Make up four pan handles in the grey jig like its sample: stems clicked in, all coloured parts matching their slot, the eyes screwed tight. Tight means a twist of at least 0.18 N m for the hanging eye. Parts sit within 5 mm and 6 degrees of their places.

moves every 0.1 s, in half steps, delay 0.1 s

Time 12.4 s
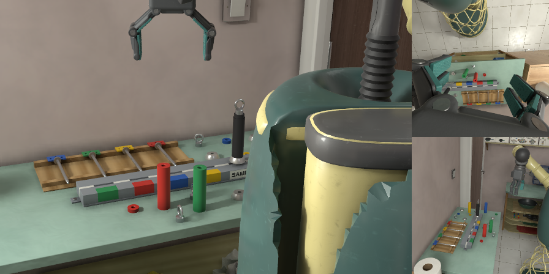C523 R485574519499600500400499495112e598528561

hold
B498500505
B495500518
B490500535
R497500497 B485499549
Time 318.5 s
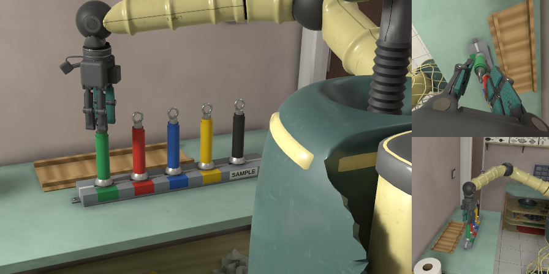C523 R440629582499600500521500598033e560558573

hold
hold
hold
hold
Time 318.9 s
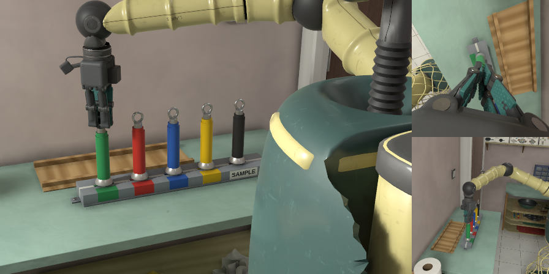C523 R440629582499600500521500598005e560558573

R500500500500510500500
R500500500500550500500e497478489
R500500500500588500500
R500500500500602500500
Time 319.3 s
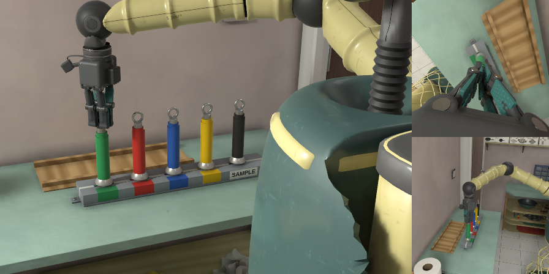C523 R440629582499600500562501579005e560554571

R500500500500604500500
R500500500500604500500
R500500500501604498500
R500500500501606498500
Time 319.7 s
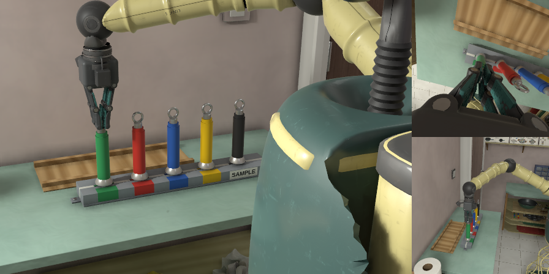C523 R440629582499600500599501511005e558547567

R500500500500610500500
R500500500500610500500
R500500500500608500500
R500498500500592500500
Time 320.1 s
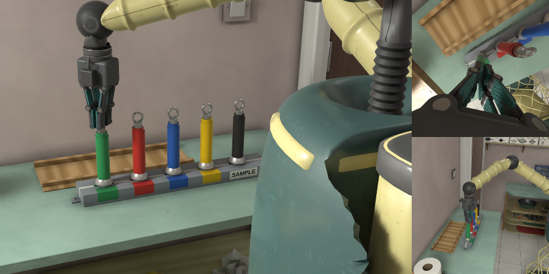C523 R440629582499600500582501442005e555539561

R500498500500570500500
R500498500500558500500
R500498500500554500500
R500498500501538498500
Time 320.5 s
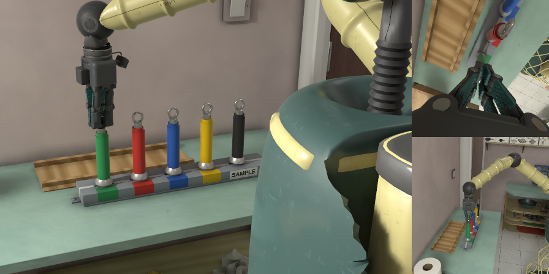C523 R440629582499600500546501411005e553535557

hold
hold
hold
hold
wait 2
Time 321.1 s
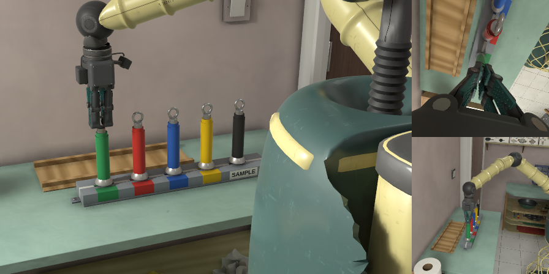C523 R440629582499600500541500409005e553534556

hold
R500498500500502500540
R500498500500502500540
R500498500500502500540
R500500500502500501528
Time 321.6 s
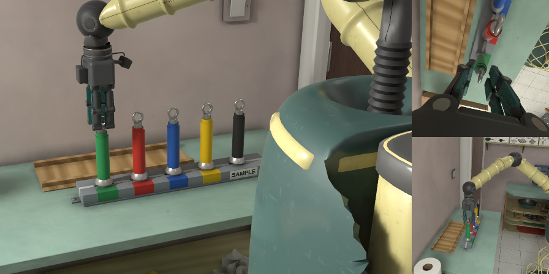C523 R440629582499600500540501408054e553534556

R498500499
R499498498501500498500
R501490498
R502472501
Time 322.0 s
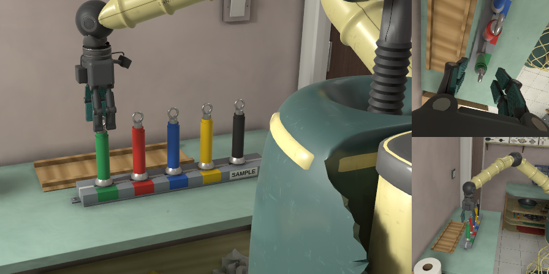C523 R440627582500600501540501408060e553534555

R502450501
R501434496
R501430490
R508434477
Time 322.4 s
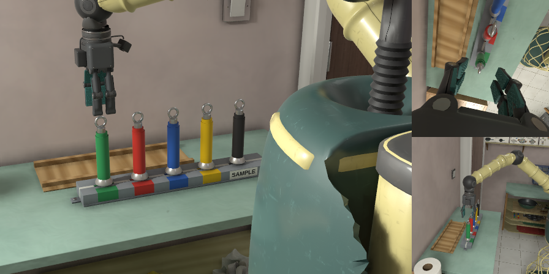C523 R441613580499600501540501408060e555529553

R518440465
R523448454
R521460452
R516472459
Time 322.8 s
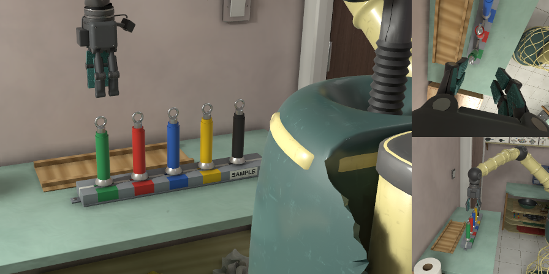C523 R445603571499600501540501408060e561520548

R510480472
R506490487
hold
R500500500
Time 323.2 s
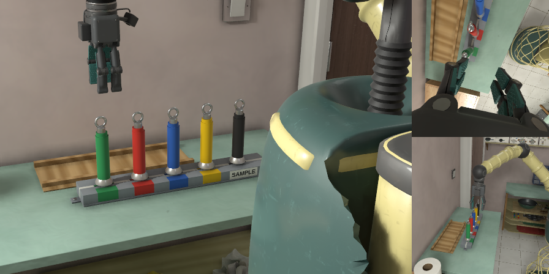C523 R446601568499600501540501408060e562518547

hold
hold
hold
hold
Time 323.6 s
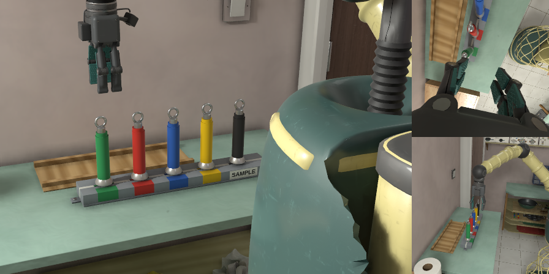C523 R446601568500600501540501408060e562518547

hold
hold
hold
hold
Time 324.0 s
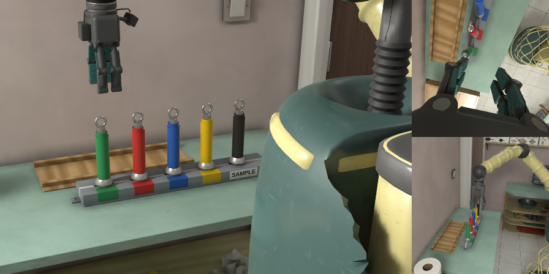C523 R446601568500600501540501408060e562518547

done
